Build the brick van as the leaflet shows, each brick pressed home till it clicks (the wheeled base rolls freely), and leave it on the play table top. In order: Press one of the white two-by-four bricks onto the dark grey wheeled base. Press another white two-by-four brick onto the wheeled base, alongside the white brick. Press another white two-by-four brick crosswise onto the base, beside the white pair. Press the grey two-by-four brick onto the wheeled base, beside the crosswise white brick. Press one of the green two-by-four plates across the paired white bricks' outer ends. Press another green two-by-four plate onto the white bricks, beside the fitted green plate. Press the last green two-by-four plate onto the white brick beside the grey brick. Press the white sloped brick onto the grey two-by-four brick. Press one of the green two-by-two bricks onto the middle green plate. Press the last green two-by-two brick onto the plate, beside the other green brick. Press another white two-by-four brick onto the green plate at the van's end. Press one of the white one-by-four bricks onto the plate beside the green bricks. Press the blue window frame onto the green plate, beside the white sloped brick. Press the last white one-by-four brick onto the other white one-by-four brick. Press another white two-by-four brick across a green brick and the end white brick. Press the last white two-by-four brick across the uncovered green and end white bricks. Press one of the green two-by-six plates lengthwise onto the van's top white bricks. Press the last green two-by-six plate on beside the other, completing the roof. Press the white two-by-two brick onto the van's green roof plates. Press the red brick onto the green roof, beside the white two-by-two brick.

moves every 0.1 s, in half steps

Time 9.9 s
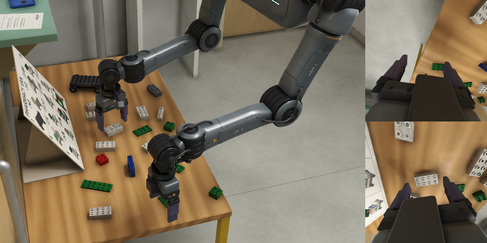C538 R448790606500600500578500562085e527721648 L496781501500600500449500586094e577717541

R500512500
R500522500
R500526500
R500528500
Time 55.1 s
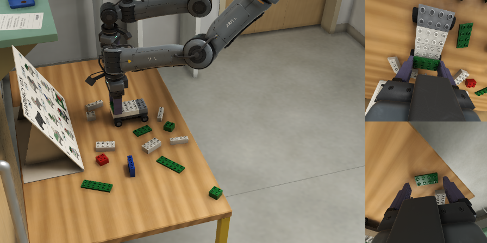C538 R436793718500600500531500595084e525723718 L450785625499600500531501405063e522705593

L502504502
L504504499
L502504498
L502508500
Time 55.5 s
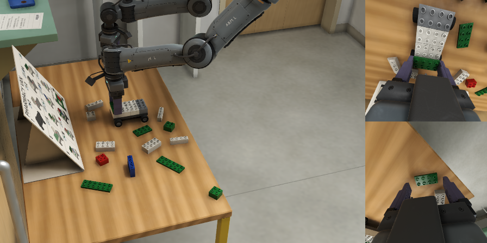C538 R436792718500600500531500595084e525723718 L449785625500600500531500405063e521705593

L506514499
L512520499
L520532498
L526540496
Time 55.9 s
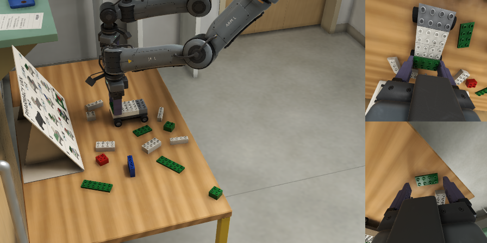C538 R435792718500600500531500595084e525723718 L449786625499600500531500405063e522705593

L526540496
L526540496
hold
L523538495
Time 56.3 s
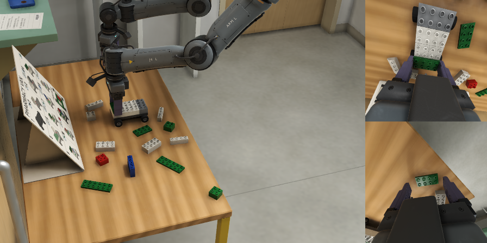C538 R435792718500600500531500595084e525723718 L450786625498600500531501405063e523706592

R506502501 L521536495
R506510501 L516520498
R507518503e493500508 L511506502
R507522503e494498510 L506502501
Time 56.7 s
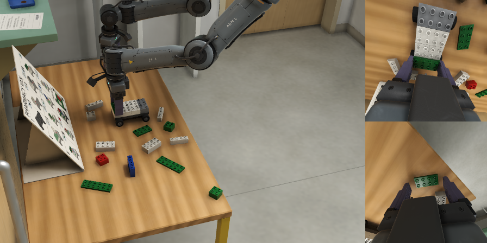C538 R436795719500600500531500595084e524723719 L451786625499600501531501405063e522706593

R502522502500502500500e493498508
R500518500
R500510500500500500465 L500502500498500498511
hold
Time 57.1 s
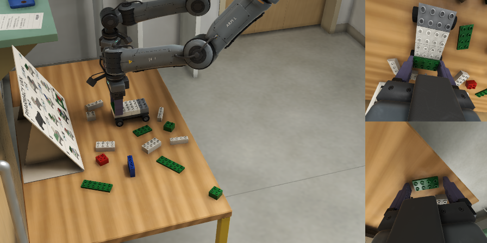C538 R436798719500600501532499595084e523723720 L450786625500600501531501405063e522705593

hold
hold
hold
L500500500
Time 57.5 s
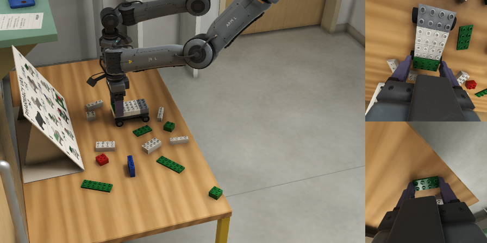C538 R436798719500600501532499595063e523723720 L451787625500600500531500405074e522705593

hold
hold
R500498498 L500498500
R501486494500498500500 L500492500
R504474483500496500500 L500484498
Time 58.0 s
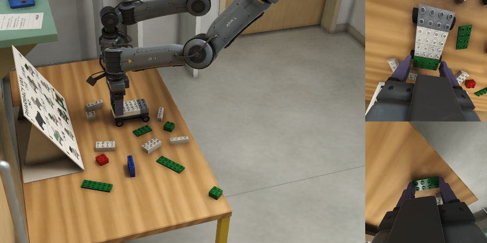C538 R436796718500600501531499595063e524723720 L450785625500600500531500405074e522705593

R513468456500492500500 L503476493500496500500
R518468426500486500500 L509472486500490500500
R525470400500480498500 L520476461500476500500
R529470383500476498500 L533482435500462500500e555538500
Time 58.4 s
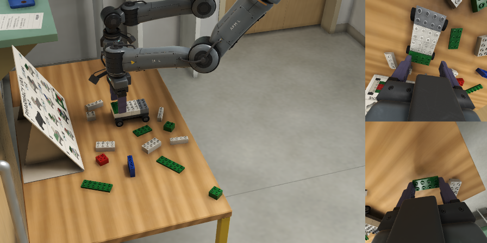C538 R440788700500600501519499598063e528723717 L453779619500600500544500410074e525708592

R531472372498474500500 L542488411500446500500e584552516
R533474374498474500500 L553496396500434500500e596552528
R532478376500474500500 L561502388500430498500e588540519
R529480373500474500500 L561504386500430498500e572528509
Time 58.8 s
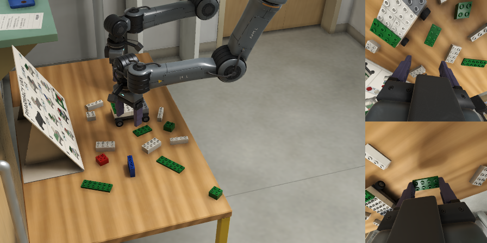C538 R447783675500600501501499600063e528723713 L464778599500600501577500436074e544718597

R529482373500474498500 L553504388500432500500
R529484373498474498500 L550506395498434500500
R530492379498476500500 L544508412498446498500
R530496385500478500500 L534508433500458500500
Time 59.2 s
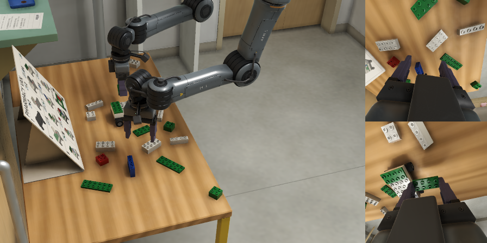C538 R455780644500600500480500598063e523722705 L476780575500600500599500483074e555721596

R522500405500480500500 L521506456500472500500
R516502425498484500500 L512506473498484500500
R512504450498490500500 L506506489498492500500
R510506469500494498500
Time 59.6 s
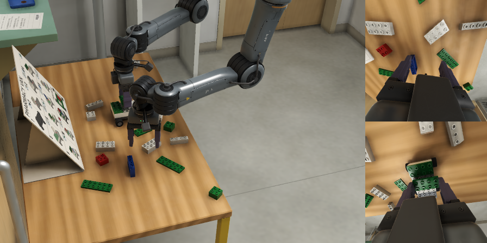C538 R458781630500600500470500595063e518719697 L479781569500600500600500495074e558722594

R505506487
R499502496500498500500 L498500500
R500502500
R500502500
